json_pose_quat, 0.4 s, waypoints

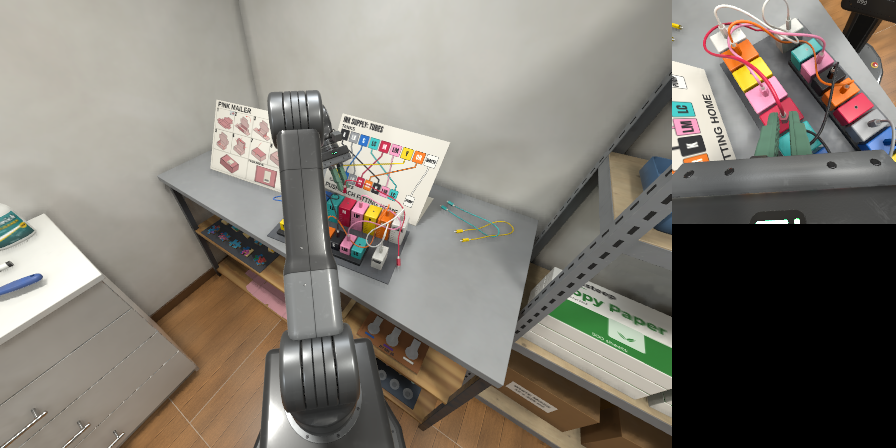R 616 -118 154, -57 -29 -77, -46 89 0, 11. Base. Head -7 44. Camera -85 -10 672, 71 -9 -70, -12 -99 0
{"arm": {"position": [0.616, -0.118, 0.154], "rotation": [0.333, 0.222, -0.913, 0.079], "gripper": 0.011}, "base": [0.000, 0.000, 0.000], "head": [-0.120, 0.774]}

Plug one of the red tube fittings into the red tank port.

{"arm": {"position": [0.611, -0.120, 0.153], "rotation": [0.335, 0.224, -0.912, 0.078], "gripper": 0.000}}
